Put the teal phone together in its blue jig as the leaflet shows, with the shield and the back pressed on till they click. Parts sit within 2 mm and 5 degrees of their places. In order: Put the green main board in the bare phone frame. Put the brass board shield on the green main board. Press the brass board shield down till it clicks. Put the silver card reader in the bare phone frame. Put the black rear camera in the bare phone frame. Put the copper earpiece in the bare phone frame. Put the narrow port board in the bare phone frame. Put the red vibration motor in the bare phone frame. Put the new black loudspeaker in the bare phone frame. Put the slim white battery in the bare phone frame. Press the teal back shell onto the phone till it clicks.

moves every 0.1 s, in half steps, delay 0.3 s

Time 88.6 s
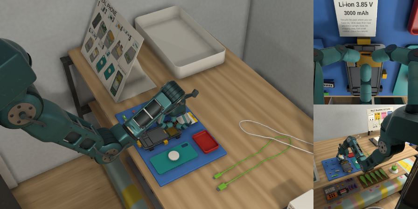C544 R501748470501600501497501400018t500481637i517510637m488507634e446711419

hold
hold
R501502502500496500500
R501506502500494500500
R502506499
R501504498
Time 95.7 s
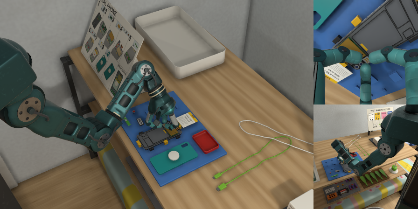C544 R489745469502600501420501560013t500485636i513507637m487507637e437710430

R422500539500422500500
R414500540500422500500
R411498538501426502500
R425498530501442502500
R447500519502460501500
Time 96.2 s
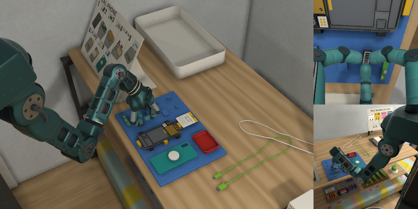C544 R469746478501600500400500491013t500485636i513507637m487507637e425716424

R474500510502478501500
hold
hold
hold
R499516498
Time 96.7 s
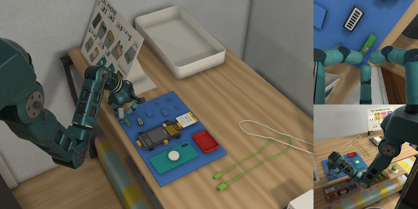C544 R454745484500600500412500452013t500485636i513507637m487507637e418718420

R499528496
R499530496
R502522499500502500500
R500516500
R500510500
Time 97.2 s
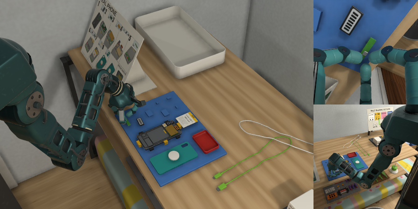C544 R454749483500600500412500452013t500485636i513507637m487507637e418719419

R500506500
hold
hold
Rt500503500i497499500m503498500
Rt500505500i496497500m505497500
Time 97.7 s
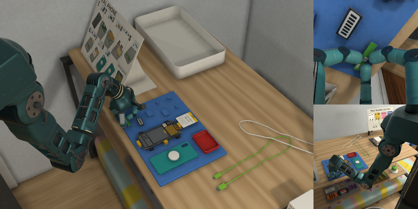C544 R454753483500600500412500453013t500485636i513507637m487507637e417719417

Rt500505500
Rt500505500i495497500m505497500
Rt500499500i499500499m501500499
Rt500501498i497498497m503498497
R500502500t500502497i496498496m504498496
R500498500
R500492500
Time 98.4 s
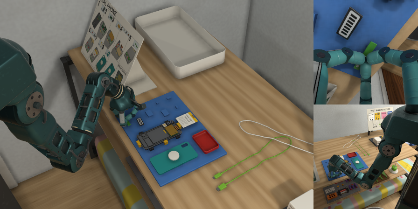C544 R454752483500600500412500453005t500489637i509505638m491505638e417719417

R500486500
R501482498
R507476488
R517476472
R535482442
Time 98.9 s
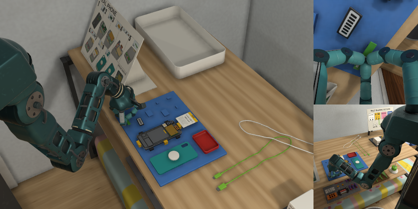C544 R454751483500600500412500453005t500489636i509505637m491505637e417719418

R552490414
R558496400
R556500405
R540510430
R524520460
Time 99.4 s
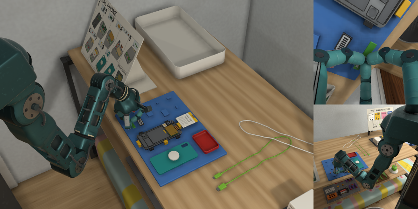C544 R462746471500600500412500453005t500489636i509505637m491505637e418720412

R510518485
R503512495
hold
hold
hold
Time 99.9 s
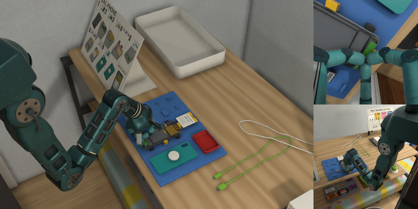C544 R471749455500600500412500453005t500489636i509505637m491505637e416722404

R499504502500498500500
R499508502
R498508501
R500504500
hold
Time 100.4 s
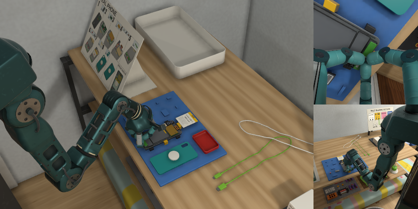C544 R471750455500600500412500452005t500489636i509505637m491505637e416722403

R500500500
R500500500
hold
Rt500502499i497498498m503498498
Rt500501499i499499499m501499499
Rt500499500i501500500m499500500
Rt500498500i501501500m499501500
Rt500497500i502501500m498501500
Ri503502500m496502500
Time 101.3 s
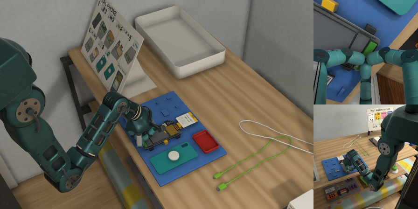C544 R471751455500600500412500452005t500489636i509505637m491505637e416722403

Rt500498500
hold
hold
R500496500
R500490500
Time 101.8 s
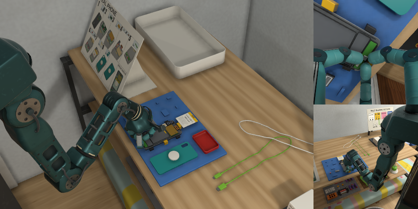C544 R471751455500600500412500452011t500486636i512507636m488507636e416722403

R500478500
R500468500
R500470500
R500478500
R500488500
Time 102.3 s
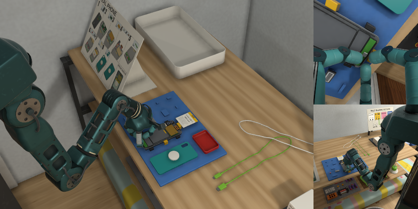C544 R471748455500600500412500452013t500485636i513507637m487508637e416722404

R500496500
hold
R500500500
R499500502t500499500i501501500m499500500
R497498518500506500500
R494496537500514500500
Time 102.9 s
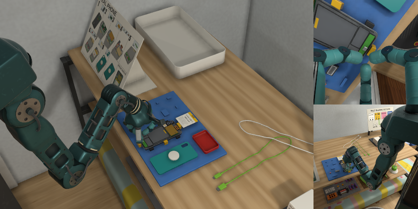C544 R471744455500600500412500452013t500485636i513507637m487508637e418721406

R489496564500524500500
R485498586500532500500
R482500595500536500500
R479504594500536500500
R479508592500536500500
